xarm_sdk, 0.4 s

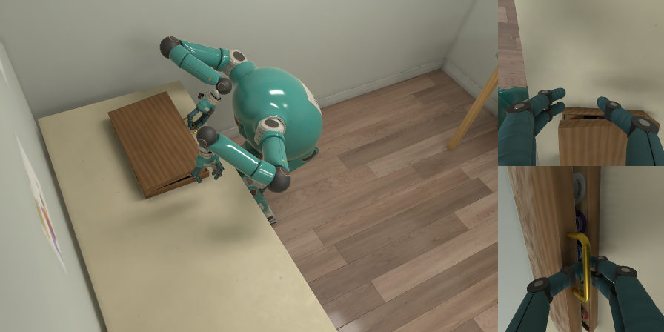R 391 16 82, 66 9 -75, -74 -11 -66, 0, tips 0 -4 143, 12 9 146, -12 6 146. L 419 368 157, -1 0 -100, 99 13 -1, 46, tips 0 32 145, 12 -31 147, -12 -31 146. Base. Camera 724 1380 1554, -27 -57 -78, -94 34 8
right.set_servo_cartesian([390.8, 15.6, 82.3, -138.5, -0.5, -81.7])
right.set_gripper_position(0)
right.move_thumb(0.0, -3.6, 143.2)
right.move_index(11.5, 8.8, 145.6)
right.move_middle(-11.5, 5.7, 146.4)
left.set_servo_cartesian([418.9, 367.8, 157.3, -179.2, -0.2, 97.4])
left.set_gripper_position(309)
left.move_thumb(0.0, 32.0, 145.4)
left.move_index(11.5, -30.5, 146.7)
left.move_middle(-11.5, -31.2, 146.3)
base.move(0.0, 0.0, 0.0)

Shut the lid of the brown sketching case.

right.set_servo_cartesian([385.0, 14.5, 49.9, -138.8, -0.1, -81.7])
right.set_gripper_position(2)
right.move_thumb(0.0, 12.4, 134.2)
right.move_index(11.5, -4.2, 139.6)
right.move_middle(-11.5, -10.3, 138.4)
left.set_servo_cartesian([418.9, 367.7, 157.0, -179.1, -0.2, 97.3])
left.move_thumb(0.0, 32.1, 145.3)
left.move_index(11.5, -31.2, 145.9)
left.move_middle(-11.5, -31.4, 146.2)
base.move(-0.1, 0.2, 0.0)
